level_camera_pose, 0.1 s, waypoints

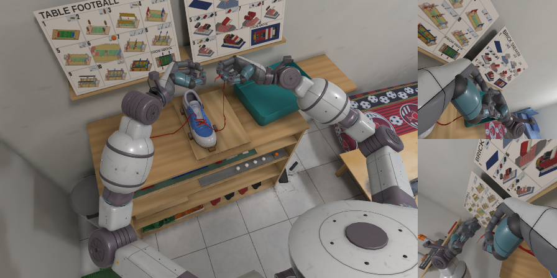R 38 642 671, -81 -5 -58, -58 -1 82, 0, tips 24 49 133, 28 64 135, 9 56 79. L -14 600 649, 94 17 30, 32 -16 -93, 2, tips 24 -42 133, 27 -75 135, 8 -54 93. Base. Camera 1826, 0 84 54, 100 0 0
R510661418419495442442499582000t500500500i500500500m500500500 L497650412594517530532484407002t500500500i500500500m500500500 B500500500

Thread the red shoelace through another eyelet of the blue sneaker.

R509661418418483445445498583000t501509495i502490494 L496652412594506534534493406003m500499499
